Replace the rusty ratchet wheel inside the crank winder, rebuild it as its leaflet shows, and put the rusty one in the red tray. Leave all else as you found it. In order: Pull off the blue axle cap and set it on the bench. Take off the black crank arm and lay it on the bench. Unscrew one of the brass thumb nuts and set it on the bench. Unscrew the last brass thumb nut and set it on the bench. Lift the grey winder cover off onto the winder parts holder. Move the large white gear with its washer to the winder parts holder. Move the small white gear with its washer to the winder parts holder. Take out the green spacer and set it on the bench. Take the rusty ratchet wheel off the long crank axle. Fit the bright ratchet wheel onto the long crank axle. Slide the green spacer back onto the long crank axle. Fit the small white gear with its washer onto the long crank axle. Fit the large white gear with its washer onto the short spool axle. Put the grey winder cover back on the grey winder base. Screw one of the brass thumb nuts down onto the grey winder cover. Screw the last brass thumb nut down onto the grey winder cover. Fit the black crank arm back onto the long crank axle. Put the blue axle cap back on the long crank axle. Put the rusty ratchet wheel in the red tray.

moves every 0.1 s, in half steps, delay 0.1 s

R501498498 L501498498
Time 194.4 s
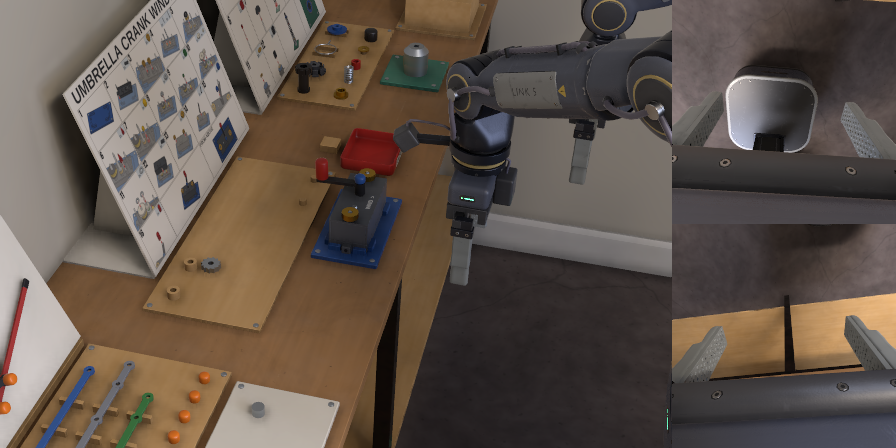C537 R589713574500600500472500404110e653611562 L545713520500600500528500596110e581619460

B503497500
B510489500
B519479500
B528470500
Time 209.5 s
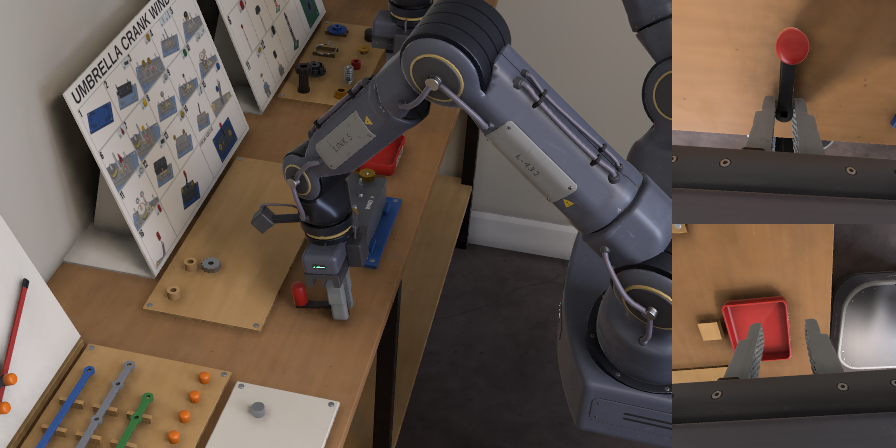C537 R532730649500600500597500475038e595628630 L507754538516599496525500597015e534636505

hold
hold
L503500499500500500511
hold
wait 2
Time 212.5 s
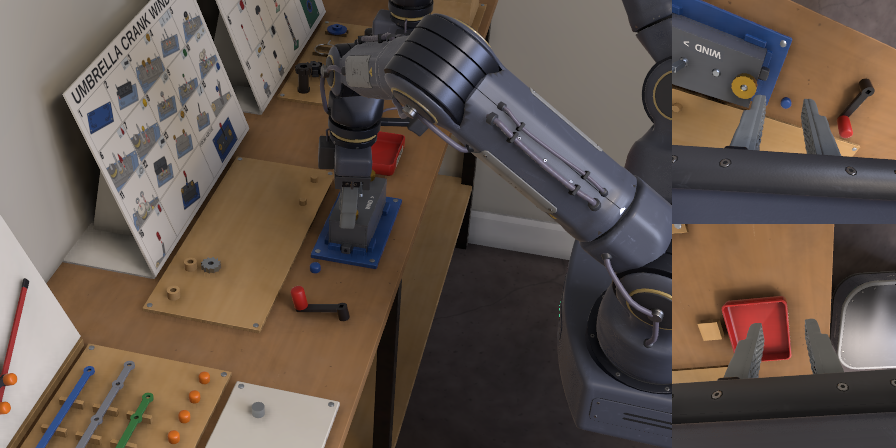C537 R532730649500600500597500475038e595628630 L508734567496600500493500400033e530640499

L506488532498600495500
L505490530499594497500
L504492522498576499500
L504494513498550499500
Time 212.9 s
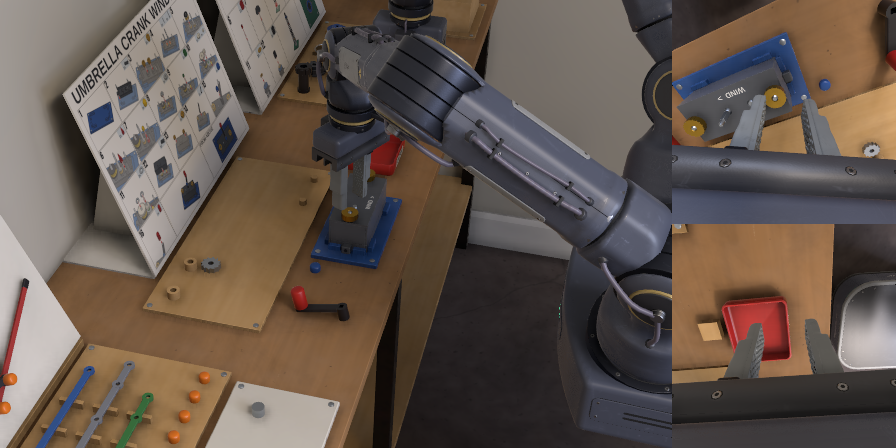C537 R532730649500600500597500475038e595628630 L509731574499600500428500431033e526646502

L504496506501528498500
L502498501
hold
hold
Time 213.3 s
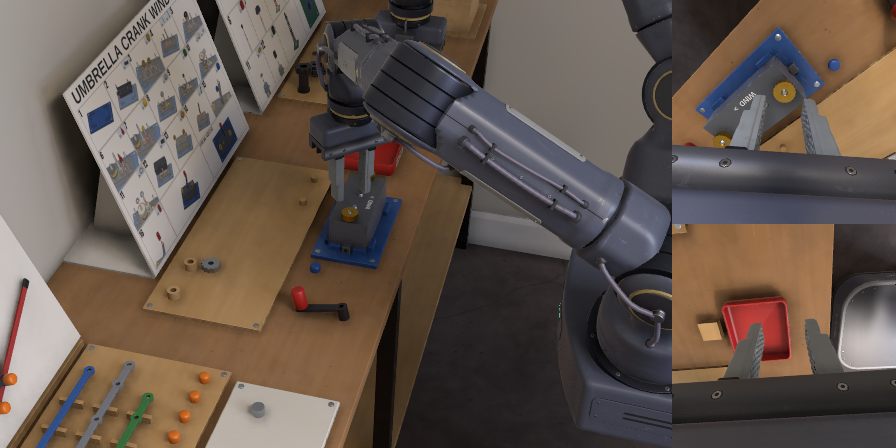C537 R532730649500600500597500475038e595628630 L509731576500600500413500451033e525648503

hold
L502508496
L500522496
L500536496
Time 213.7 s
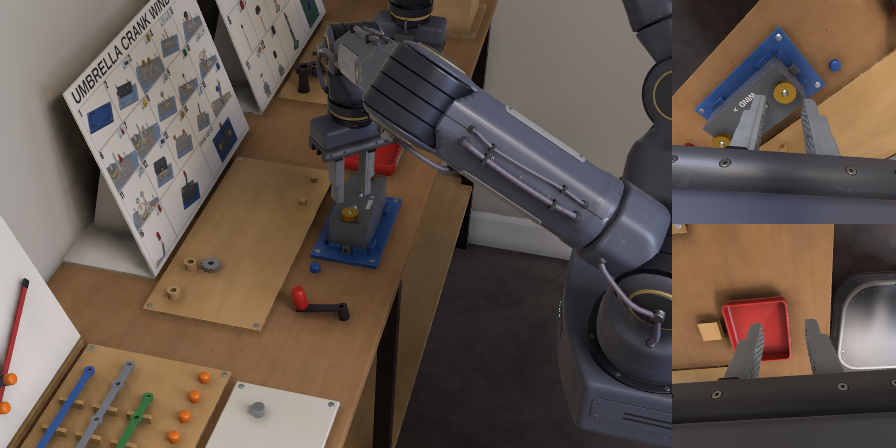C537 R532730649500600500597500475038e595628630 L509732576500600500413500451033e525648503

L501542498e487526507
L503534499e488522505
L503520499500500500483e494514504
L502508496
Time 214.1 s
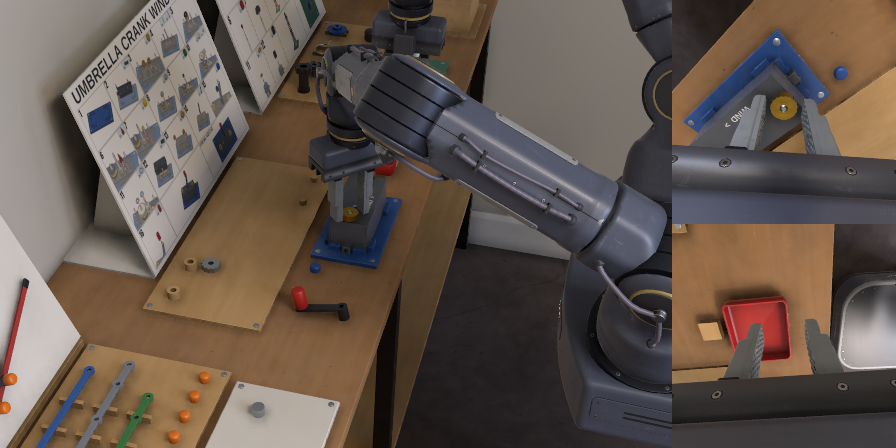C537 R532730649500600500597500475038e594628630 L509740576500600500413500451033e523652504

hold
L501498498
hold
hold
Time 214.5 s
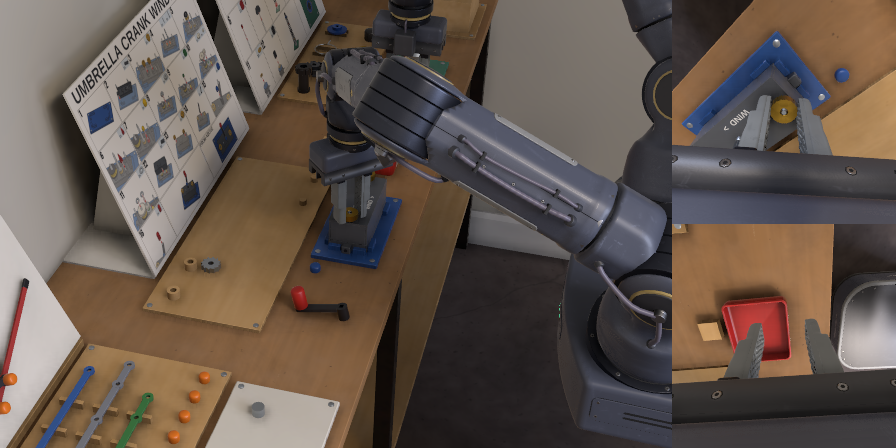C537 R532730649500600500597500475038e595628630 L509741576500600500413500451023e523653504

L501498498500492500500
L501498498499450502500
L501498498499406502490
L501498498500386500500
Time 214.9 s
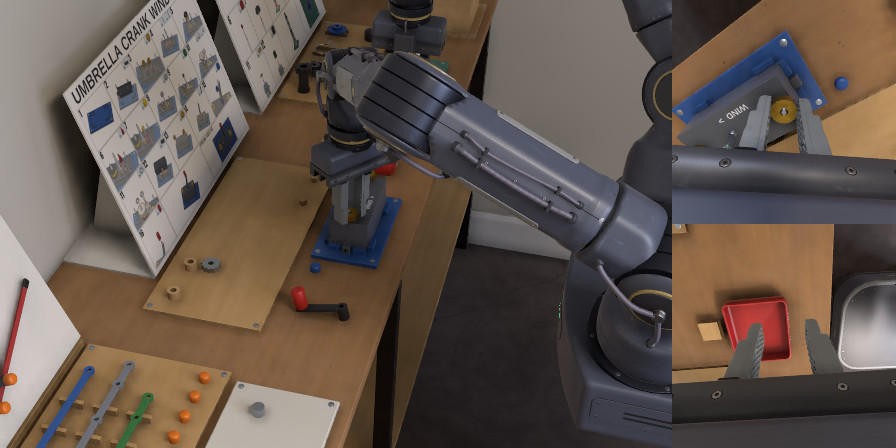C537 R532730649500600500597500475038e595628630 L509741576500600500428500431023e524652505

L501498498500384500500
L501498498499384502500
L501498498499384502500
L501498498500382500500
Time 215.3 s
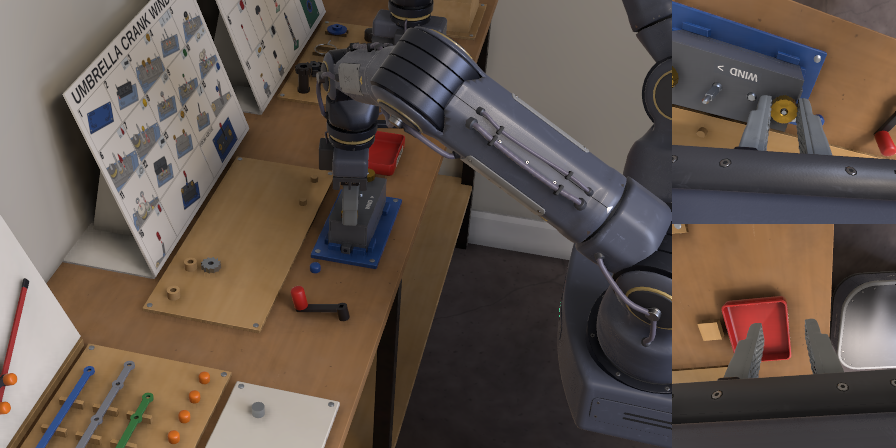C537 R532730649500600500597500475038e595628630 L509741576500600500507500400023e527647508

L501498498500380500500
L502498496500382500500e518484518
L502498496500384500500
L502498496498382499500
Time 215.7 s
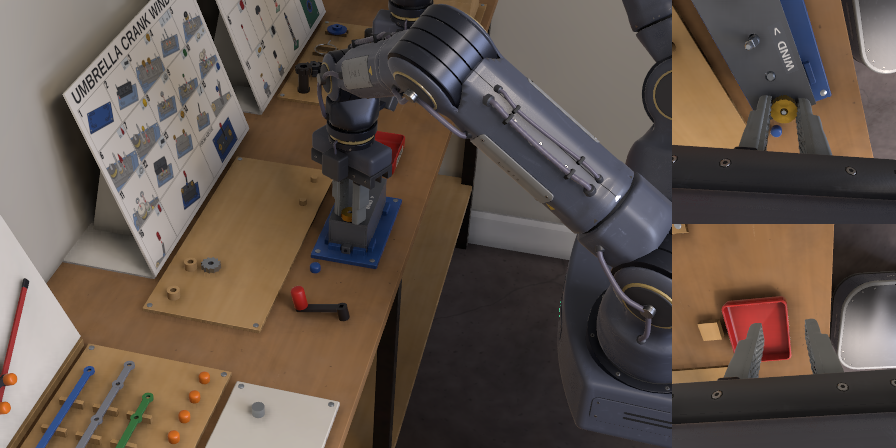C537 R532730649500600500597500475038e594628630 L509741576500600501582500442023e532642512

L502498496498382499500
L502498496498382499500
L502498496498380499500
L502498496500384500500
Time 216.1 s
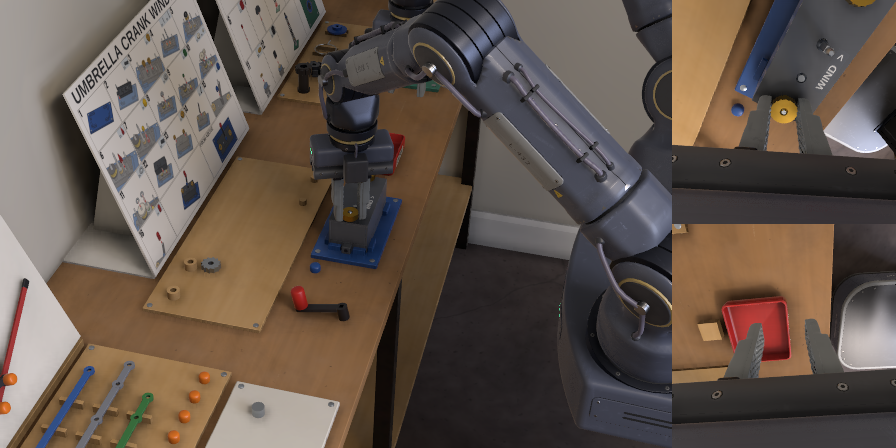C537 R532730649500600500597500475038e594628630 L509741576500600500596500527023e537638517

L502498496500382500500
L502498496500382500500
L502498496500382500500
L502498496500384500500
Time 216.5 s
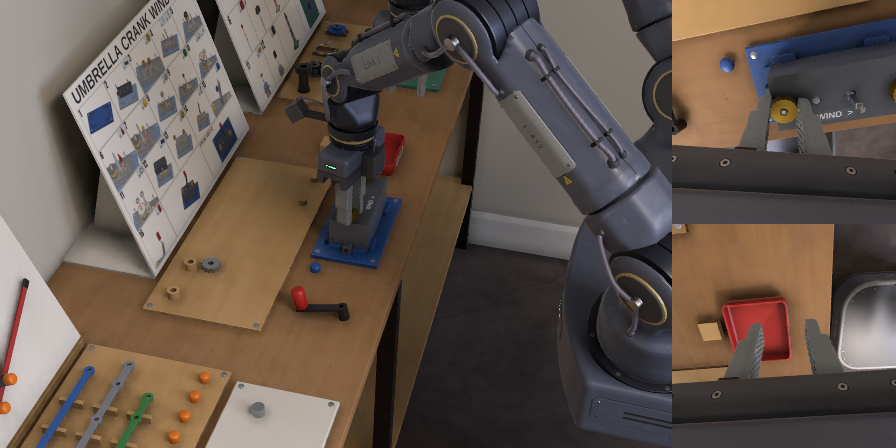C537 R532730649500600500597500475038e594628630 L509741576500600500541500591023e544635523

L501498498500380500500
L501498498500382500500
L501498498500384500500
L501498498500386500500
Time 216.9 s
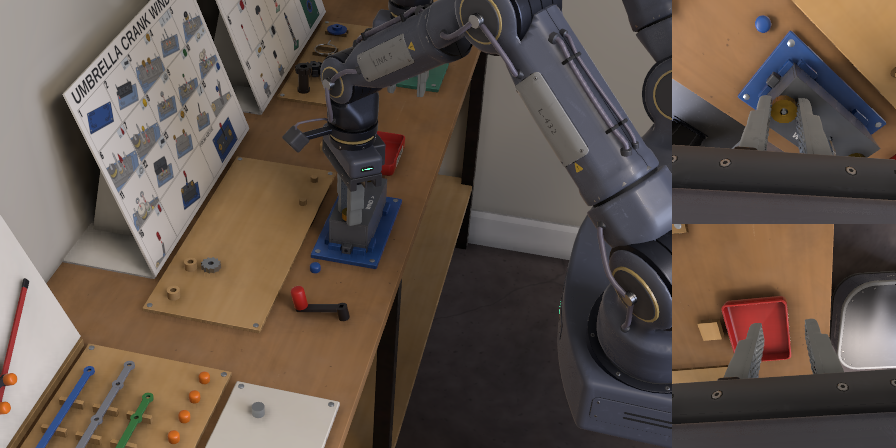C537 R532730649500600500597500475038e594628630 L509741576500600500454500589023e550634529

L501498498500382500500
L501498498500384500500
L501498498500384500500
L501498498500384500500
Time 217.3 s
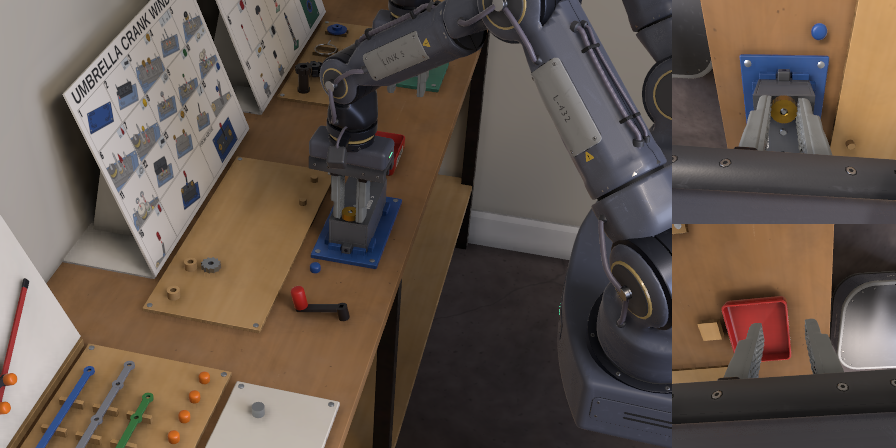C537 R532730649500600500597500475038e594628630 L509741576500600500402500521023e557635536

L501498498499384502500
L501498498499384502500
L502498496500392500500e532518534
L501498498500434500500
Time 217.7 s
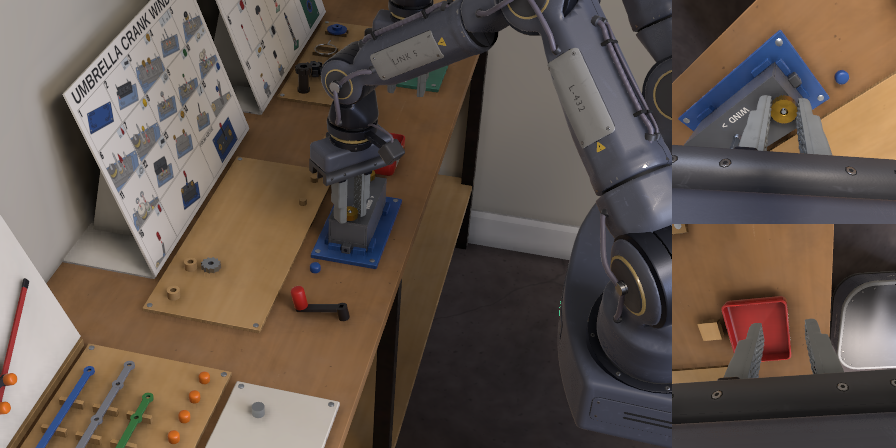C537 R532730649500600500597500475038e594628630 L509741576500600500421500438023e564637543

L501498498499476502500
hold
L501498498500500500500
L501498498500500500510
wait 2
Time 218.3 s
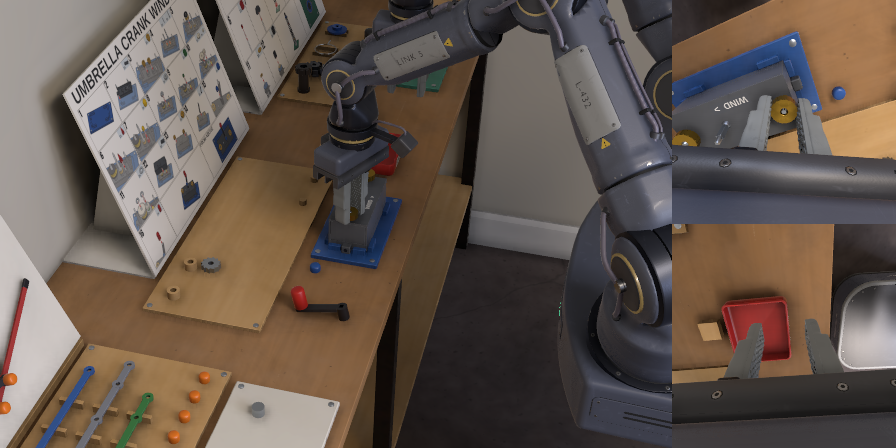C537 R532730649500600500597500475038e594628630 L509741576500600500435500424023e567638545

hold
L502498496500508500500
L502500496500550500500
L502500496500594500500
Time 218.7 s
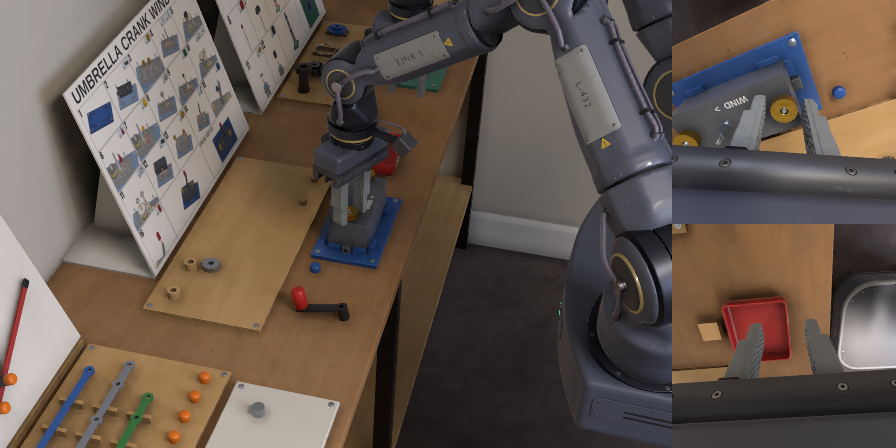C537 R532730649500600500597500475038e594628630 L509740576500600500434500425033e567638545

L499498497500612500500
L501498498500618500500
L501498498500616500500
L501498498500618500500
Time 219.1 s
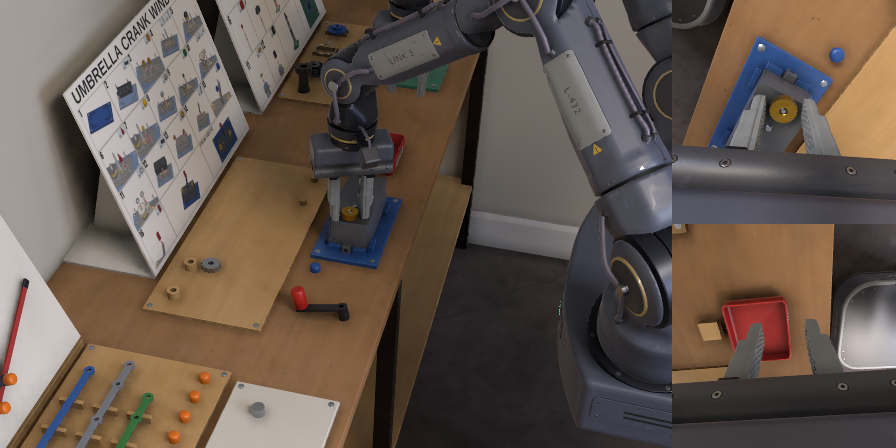C537 R532730649500600500597500475038e594628630 L509741576500600499400500494033e561636540

L501498498501616498500
L502498496501614498500
L502498496500616500500
L501498498500616500500
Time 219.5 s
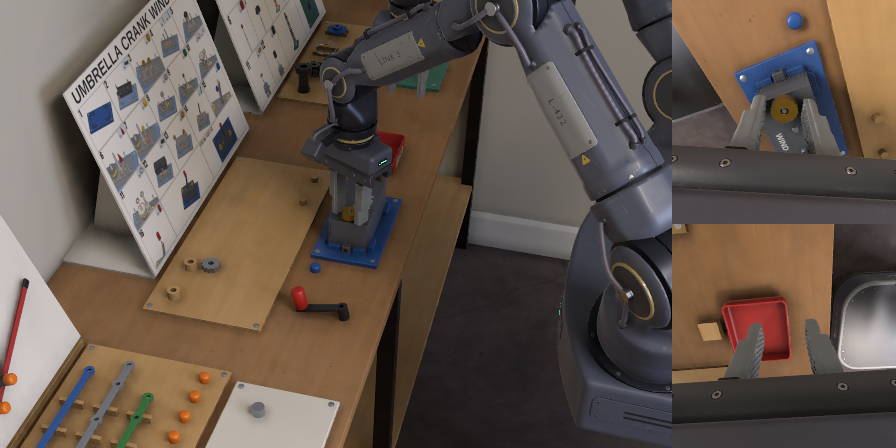C537 R532730649500600500597500475038e594628630 L509741576500600500432500574033e554634533

L501498498500618500500
L501500498500616500500
L501500498500618500500
L501498498500618500500
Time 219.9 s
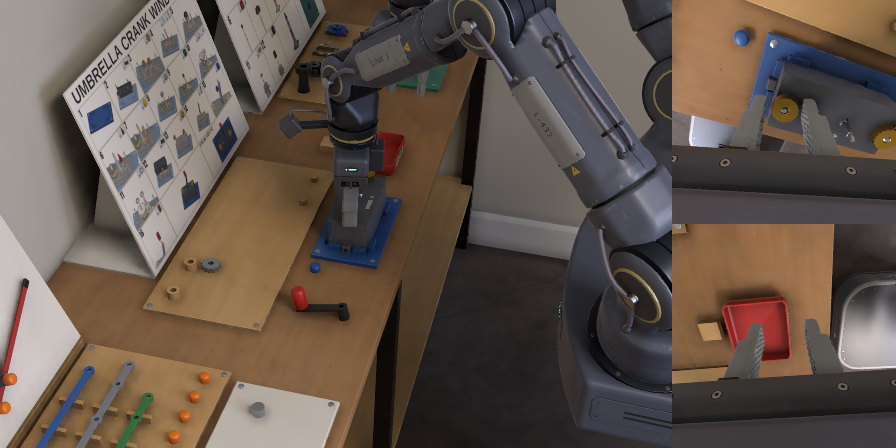C537 R532730649500600500597500475038e594628630 L509741576500600500513500599033e548634526

L501498498501616498500
L504498497501616498500
L502498496500616500500
L501498498500618500500
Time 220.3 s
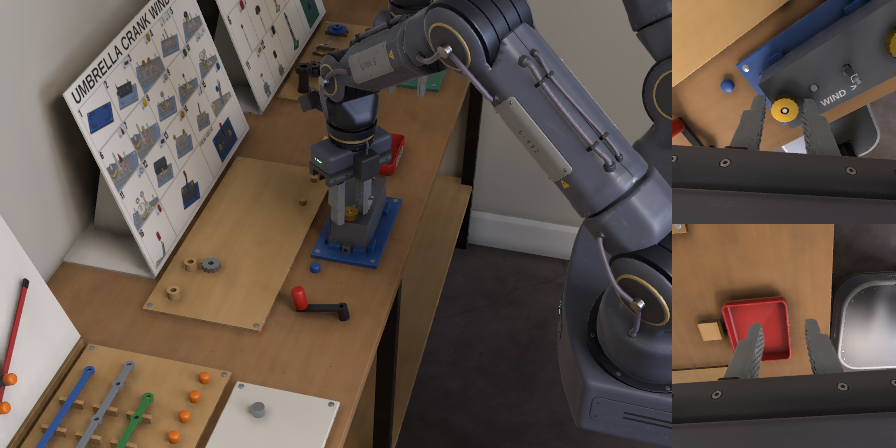C537 R532730649500600500597500475038e594628630 L509741576500600500585500553033e541636520

L501500498500618500500
L501500498500616500500
L503500499500616500500
L501498498502616501500
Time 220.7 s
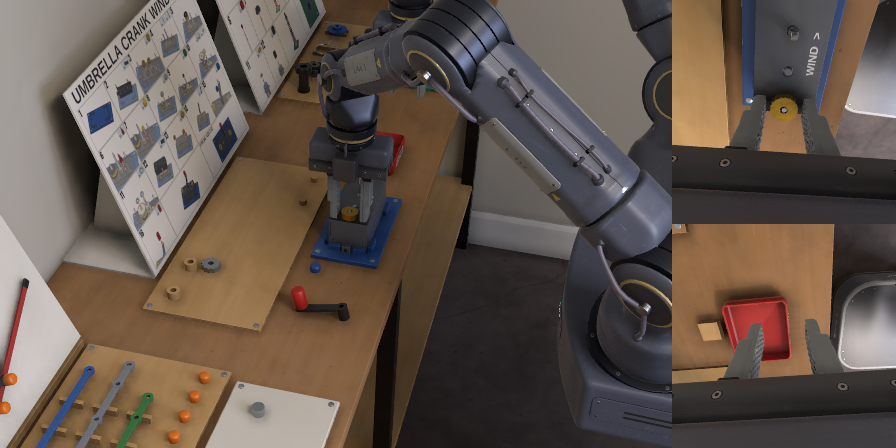C537 R532730649500600500597500475038e594628630 L509741576500600500594500467033e535640515

L501498498502618501500
L502500496500616500500
L502500496500618500500
L501498498500616500500
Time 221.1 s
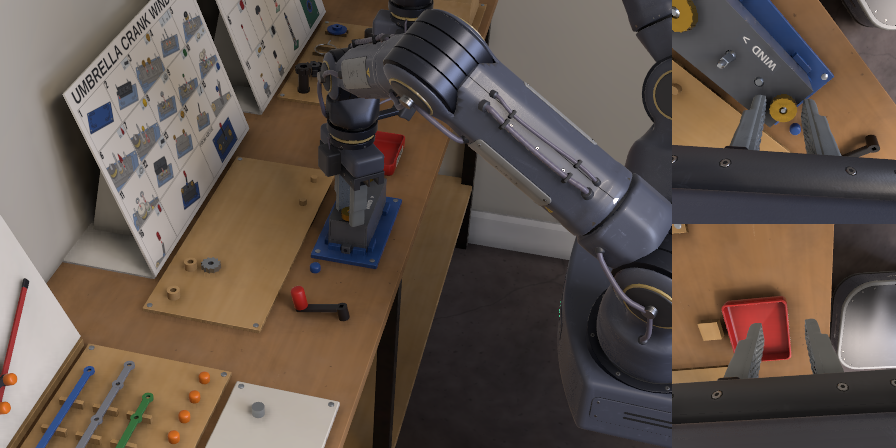C537 R532730649500600500597500475038e594628630 L509741576500600500534500406033e530644510

L501498498500616500500
L501498498500616500500
L501500498500618500500
L501498498500608500500
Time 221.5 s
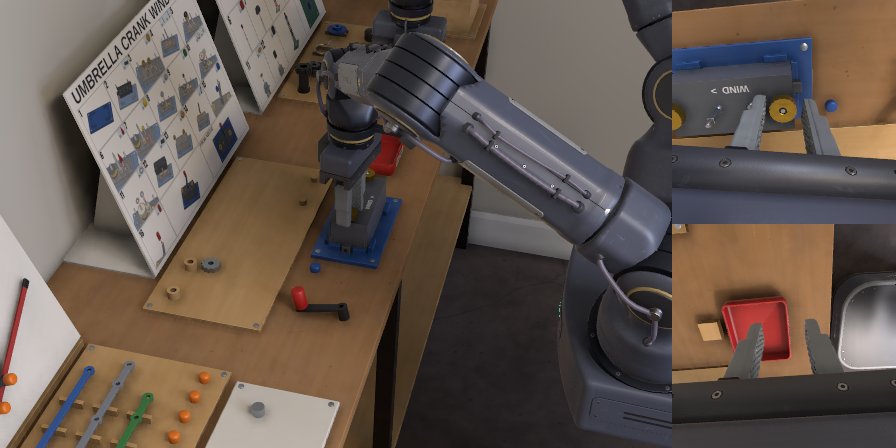C537 R532730649500600500597500475038e594628630 L509741576500600500449500414033e526649507

L501498498500570500500
hold
hold
hold
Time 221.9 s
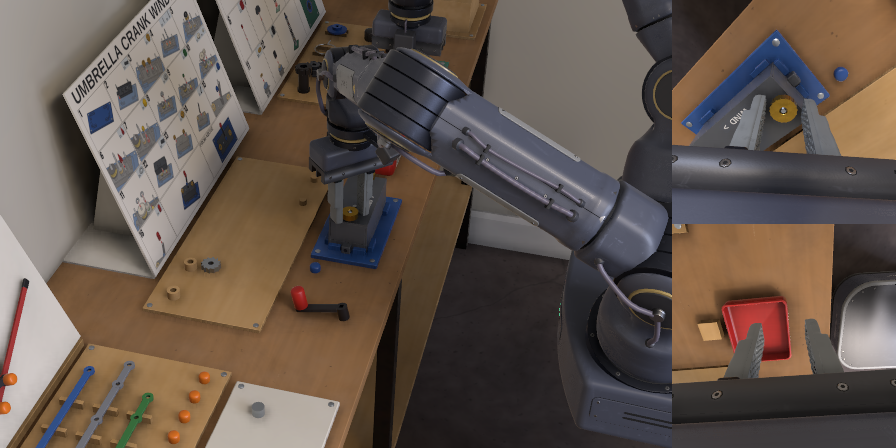C537 R532730649500600500597500475038e594628630 L509740576500600499413500451033e524651506

L502500496500500500483
hold
L501498498
hold
hold
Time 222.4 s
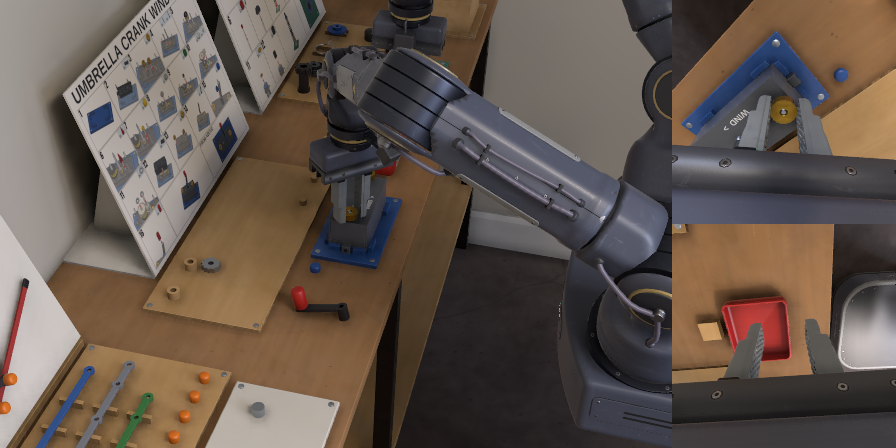C537 R532730649500600500597500475038e594628630 L509741576500600499413500451022e524651506

L501498498502500501500
L501498498502474501493
L501498498500426500500
L501498498500394500504
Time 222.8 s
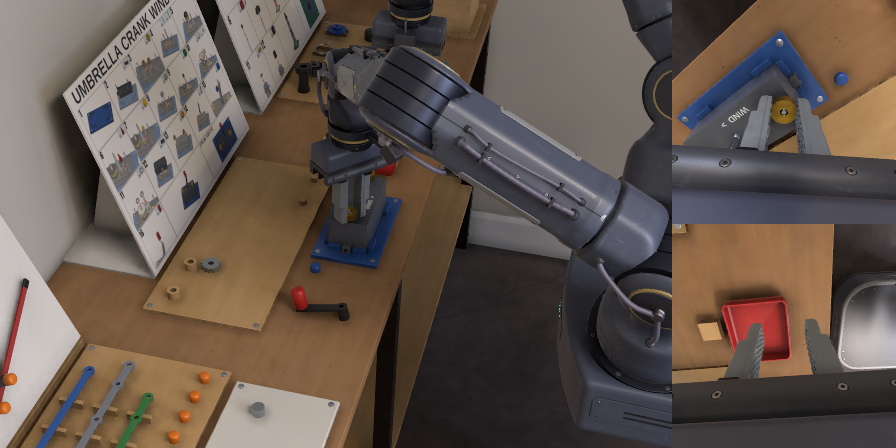C537 R532730649500600500597500475038e594628630 L509741576500600500422500438021e524651506

L501498498502386501500
L501498498502380501500
L499498497500384500500
L499498497500384500500
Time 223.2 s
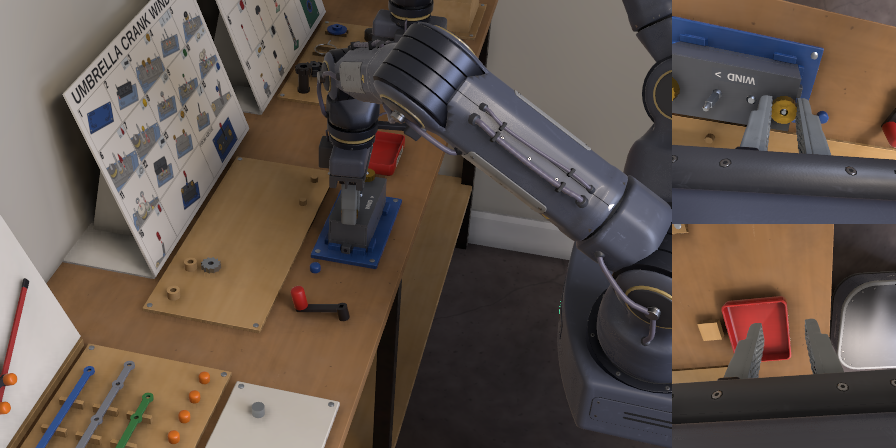C537 R532730649500600500597500475038e594628630 L509741576500600500497500400021e528646509

L500498496500384500500
L500498496499384502500
L500498496499384502500
L500498496500382500500e519486519
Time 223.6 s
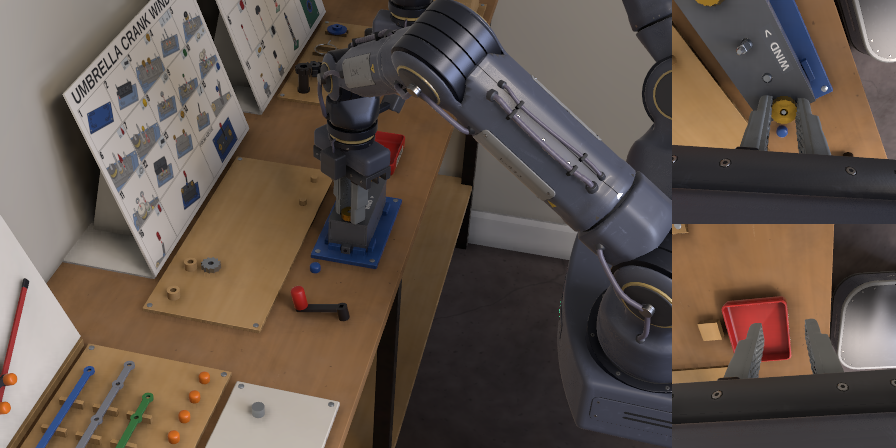C537 R532730649500600500597500475038e594628630 L509741576500600501575500434021e533641513

L500498496500384500500
L500498496498384499500
L503498495498382499500
L503498495497384501500
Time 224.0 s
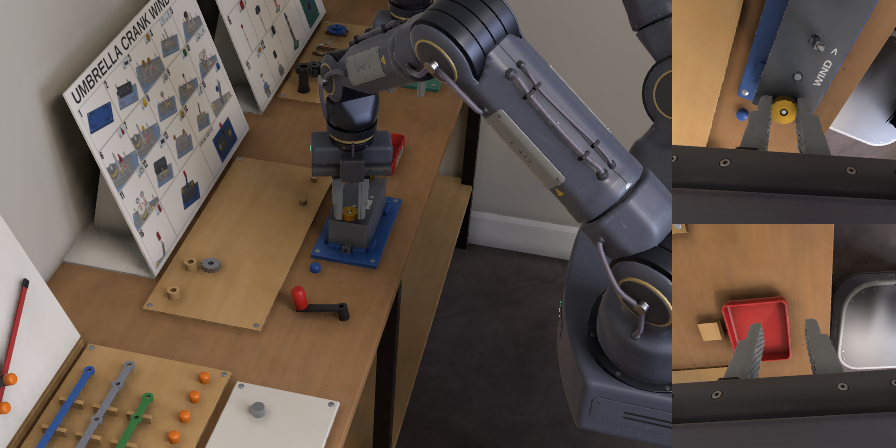C537 R532730649500600500597500475038e594628630 L509741576500600501599500516021e538638517

L503498495498382499500
L503498495498384499500
L503498495500382500500
L503498495500384500500
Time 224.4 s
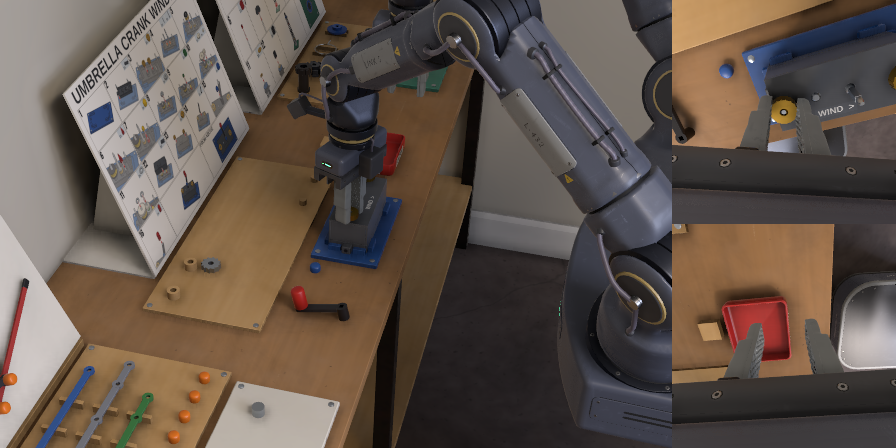C537 R532730649500600500597500475038e594628630 L509741576500600500549500587021e544635523

L502498496498384499500
L502498496498384499500
L504498497500382500500
L504498497500384500500
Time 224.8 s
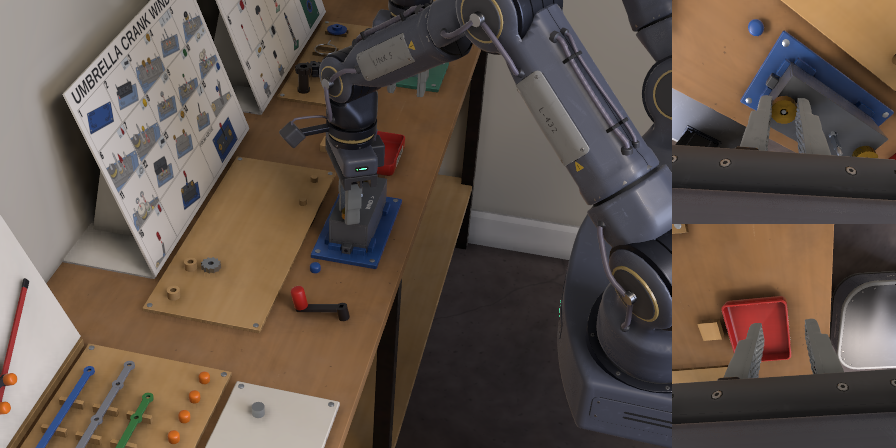C537 R532730649500600500597500475038e594628630 L509740576500600500464500593021e551634529

L504498497500384500500
L501498498500382500500
L501498498500386500500
L501498498500386500500
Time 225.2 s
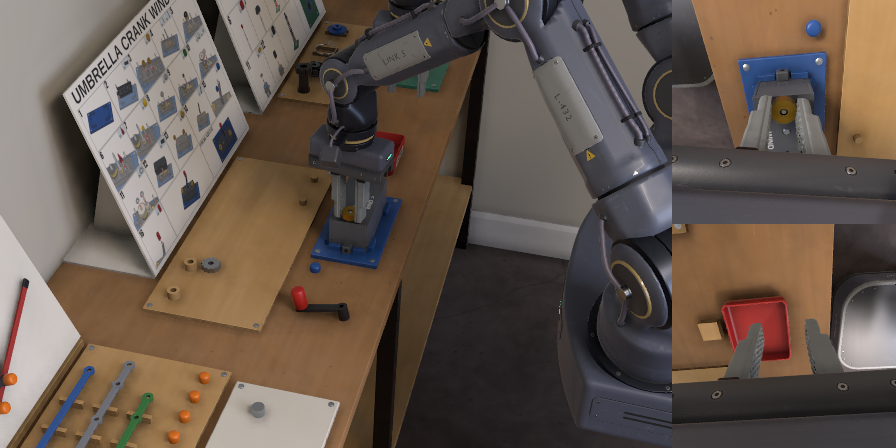C537 R532730649500600500597500475038e594628630 L509740576500600500405500532021e558634536

L501498498500382500500
L501498498500384500500
L501498498500382500500
L501498498500410500500
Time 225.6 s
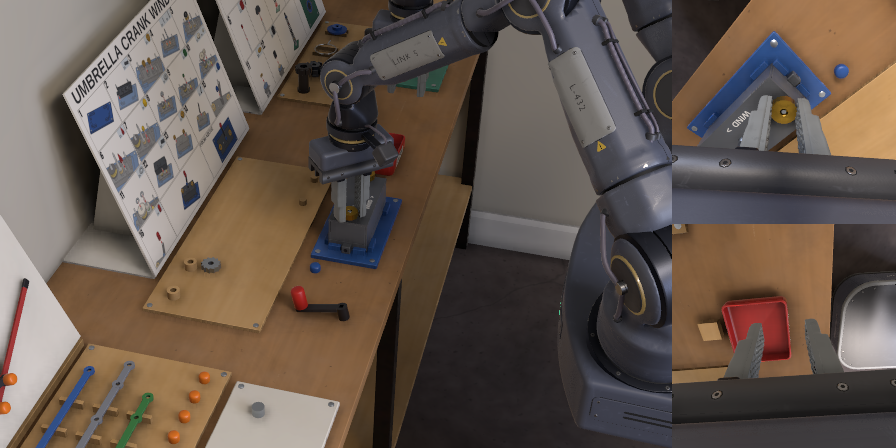C537 R532730649500600500597500475038e594628630 L509740576500600500415500447021e564637543

L501498498500456500500e516514517
hold
hold
R501498498
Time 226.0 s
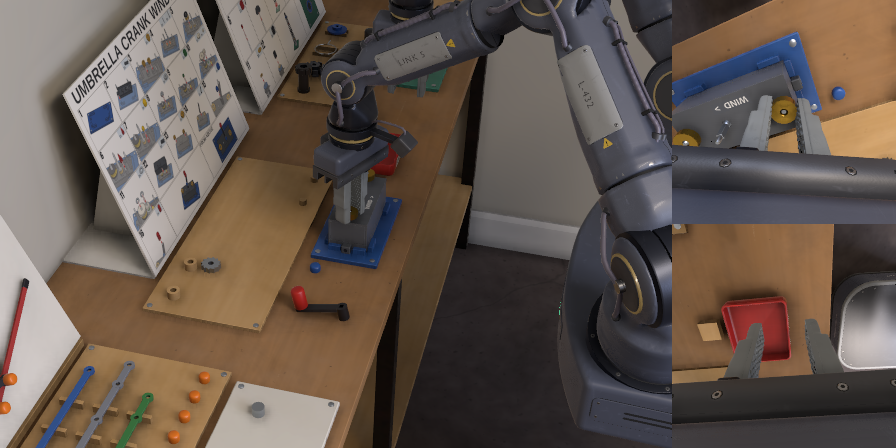C537 R532730649500600500597500475038e595628630 L509740576501600500435500424021e568639546

L501498498500500500511
hold
hold
hold
hold
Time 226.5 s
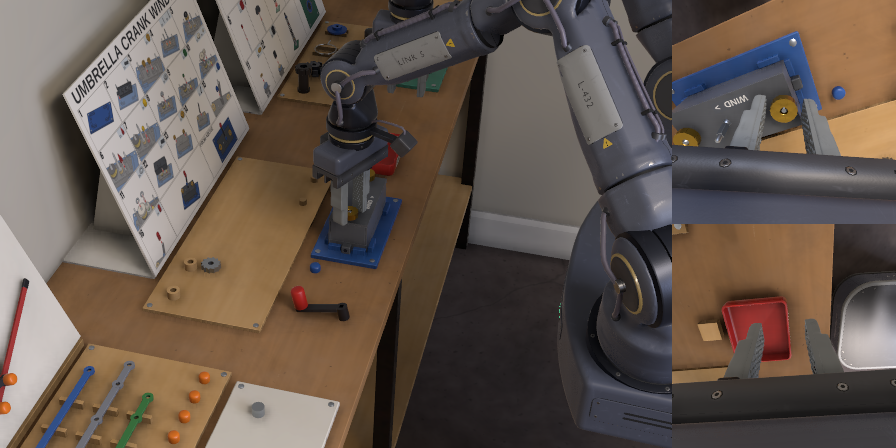C537 R532730649500600500597500475038e595628630 L509740576501600500435500424032e568639546

hold
L502500496500528500500
L502500496500574500500
L501498498500606500500
L501498498502616501500
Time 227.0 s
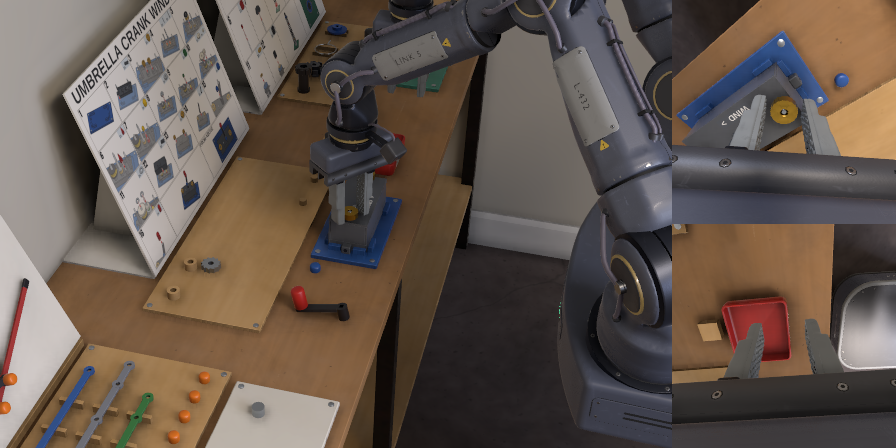C537 R532730649500600500597500475038e595628630 L509740576501600500412500452032e566638545

L501498498502618501500
L501498498500616500500
L501498498500616500500
L501498498500618500500
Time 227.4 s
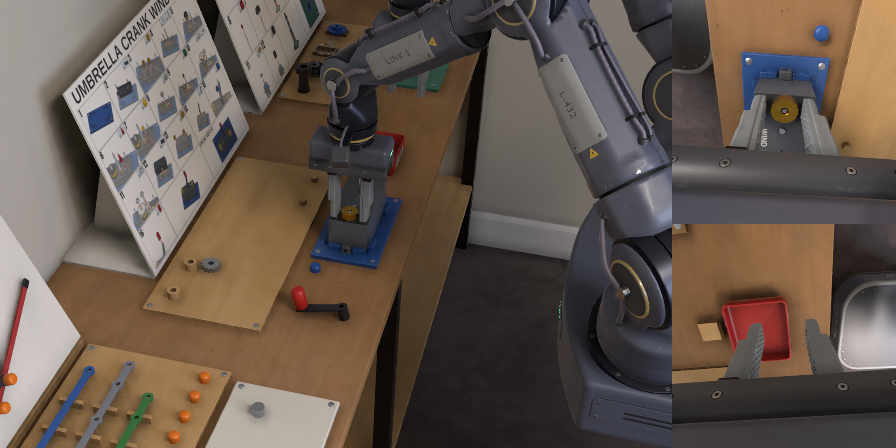C537 R532730649500600500597500475038e595628630 L509740576500600500407500537032e560635538

L502498496500618500500
L501498498500614500500
L501498498500614500500
L501498498500618500500
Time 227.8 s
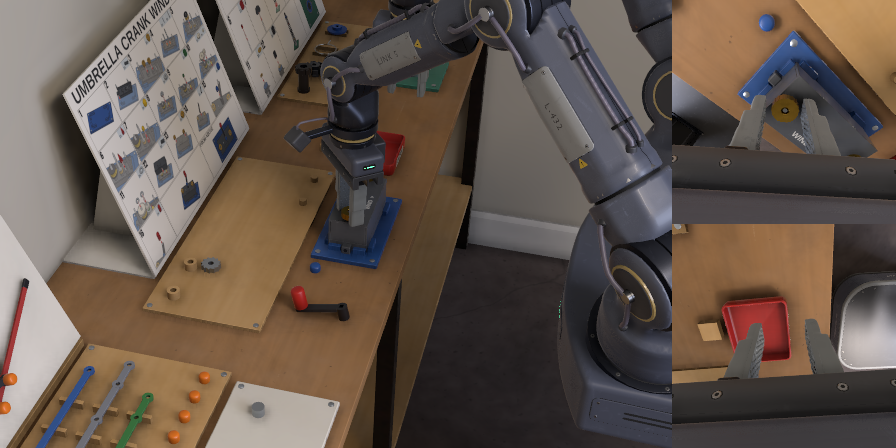C537 R532730649500600500597500475038e595628630 L509740576500600500470500595032e553634531

L501500498501616498500
L501498498501616498500
L501498498500618500500
L502498496500616500500
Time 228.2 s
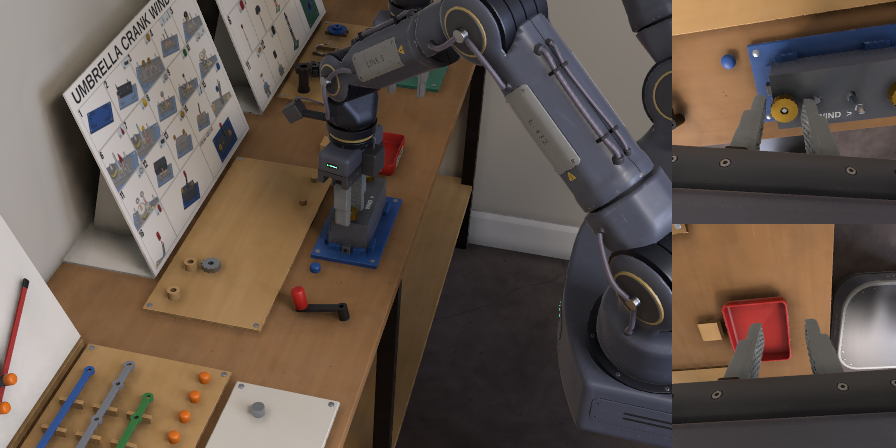C537 R532730649500600500597500475038e595628630 L509740576500600500554500584032e546635525

L502500496500620500500
L501500498500618500500
L503500499500616500500
L501498498500614500500
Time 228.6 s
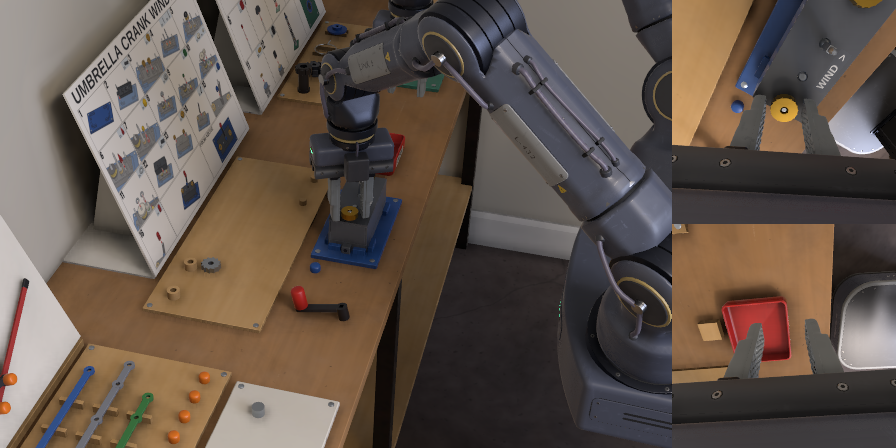C537 R532730649500600500597500475038e595628630 L509740576500600500599500511032e540637519

L502498496500618500500
L501498498500616500500
L501500498501616498500
L501500498501618498500
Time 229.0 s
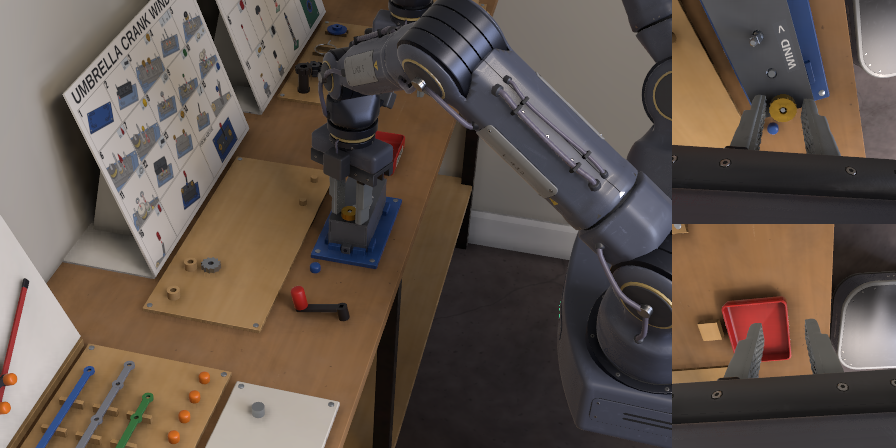C537 R532730649500600500597500475038e595628630 L509740576500600500572500431032e534640514

L502498496502618501500
L504498497502616501500
L501500498500616500500
L500500500500616500500
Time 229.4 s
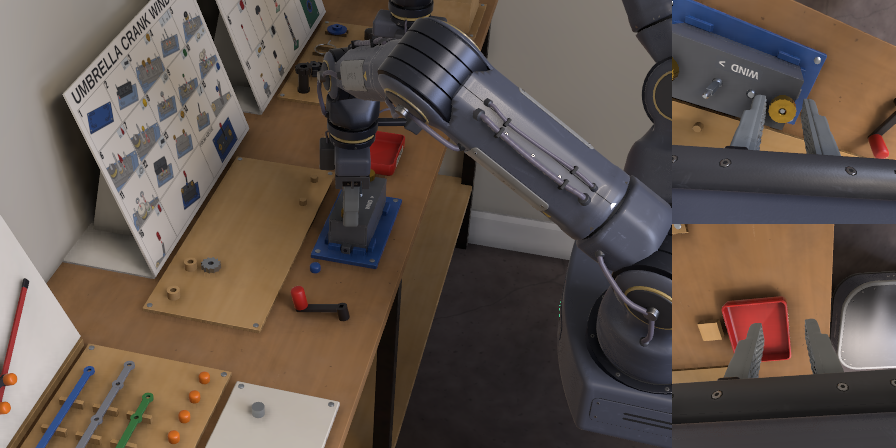C537 R532730649500600500597500475038e595628630 L509740576500600500491500400032e529645509

L501498498500618500500
L502498496500618500500
L502498496500592500500
L501498498500542500500
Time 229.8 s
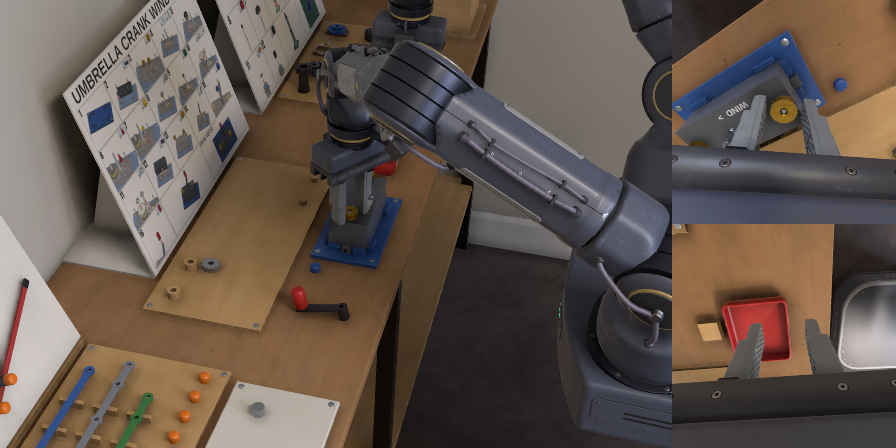C537 R532730649500600500597500475038e595628630 L509740576500600499419500441032e525650506

L503500499502512501500
L501500498
hold
L501498498500500500484
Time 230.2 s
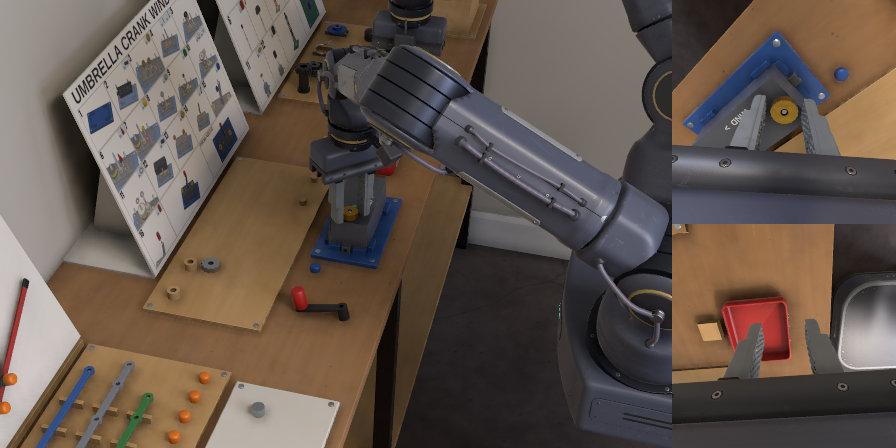C537 R532730649500600500597500475038e595628630 L509740576500600500413500451032e525650505

L501498498
hold
hold
hold
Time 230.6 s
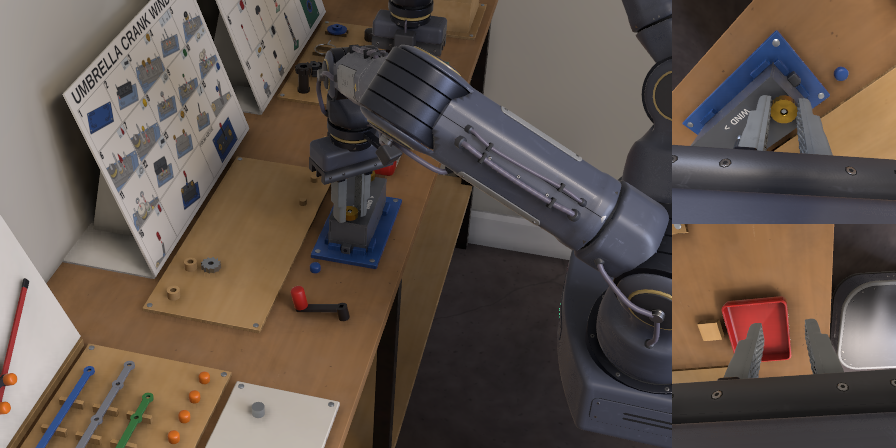C537 R532730649500600500597500475038e595628630 L509740576500600500413500451023e525651505

hold
L501498498500472500500
L501498498500426500490
L501498498500394500500
L501498498500384500500
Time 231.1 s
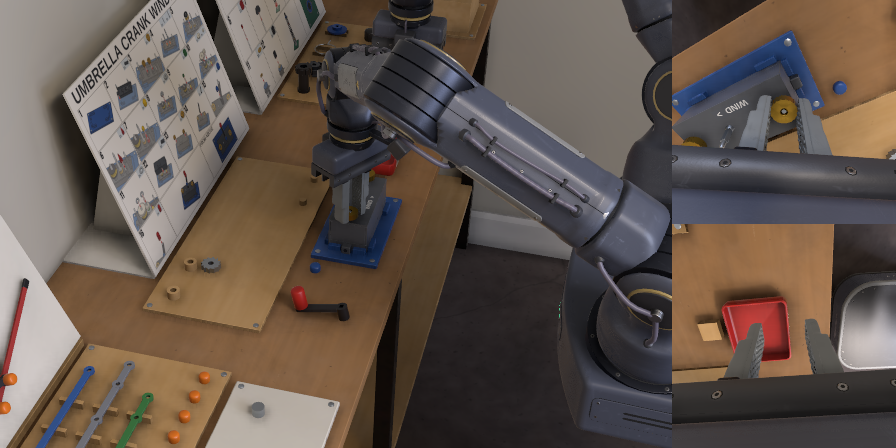C537 R532730649500600500597500475038e595628630 L509740576500600500436500423023e526649506

L501498498500382500500
L501498498500380500500
L500498496500382500500
L500498496500384500500
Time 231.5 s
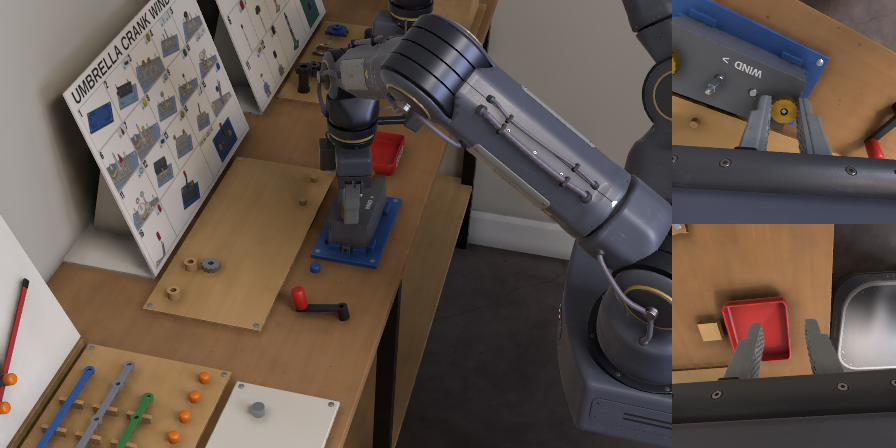C537 R532730649500600500597500475038e595628630 L509740576500600500518500402023e530644510

L500498496500382500500
L500498496500384500500
L500498496500380500500
L502498496497384501500e520488522
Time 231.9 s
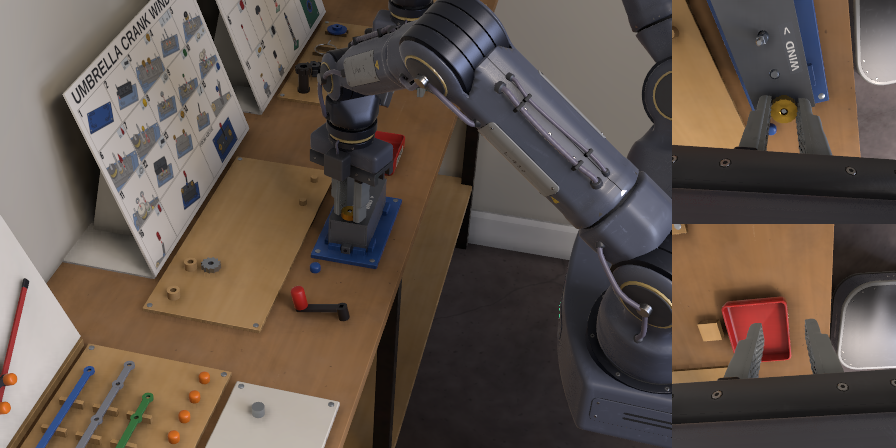C537 R532730649500600500597500475038e595628630 L509740576500600501588500452023e535640514

L502498496497382501500
L502498496500384500500
L502498496500384500500
L502498496500384500500
